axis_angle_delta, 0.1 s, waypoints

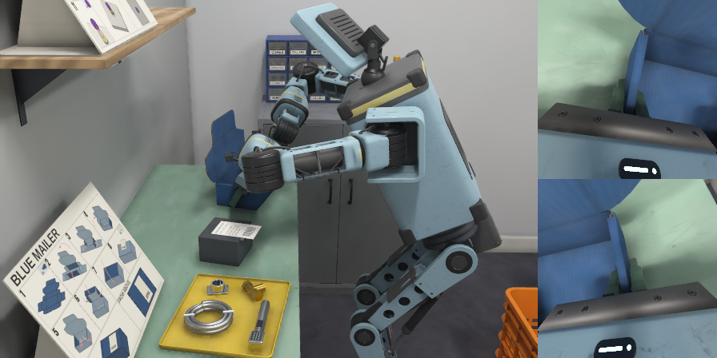R 499 -107 21, 50 -7 -87, -11 -99 1, 12. L 520 102 20, 49 -7 -87, -12 -99 1, 11. Base. Camera 63 1674 751, 20 -91 -37, -98 -21 0

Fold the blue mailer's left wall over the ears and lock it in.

right position: 0.2 -0.3 -1.0; rotation: -0.41 -0.90 0.18 1.2; gripper: 1.1
left position: 0.3 0.2 0.2; rotation: 0.25 -0.97 0.05 1.8; gripper: 1.1
base: 0.0 0.0 0.0
